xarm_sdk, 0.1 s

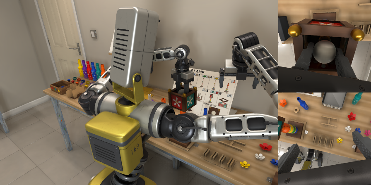R 345 -319 396, 41 11 -91, 28 -96 0, 110. L 388 -65 295, 0 0 -100, -40 -92 0, 43. Base. Camera -498 -443 770, 73 53 -43, 55 -83 -10
right.set_servo_cartesian([344.7, -318.7, 395.8, 179.8, -25.0, 16.3])
right.set_gripper_position(850)
left.set_servo_cartesian([388.4, -64.8, 294.6, -179.9, 0.1, -23.5])
left.set_gripper_position(332)
base.move(0.0, 0.0, 0.0)

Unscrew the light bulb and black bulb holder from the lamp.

right.set_servo_cartesian([344.8, -318.5, 396.0, 179.8, -25.0, 16.3])
left.set_servo_cartesian([388.4, -64.8, 294.6, -179.9, 0.1, -17.5])
left.set_gripper_position(296)
base.move(-0.2, 0.0, 0.0)
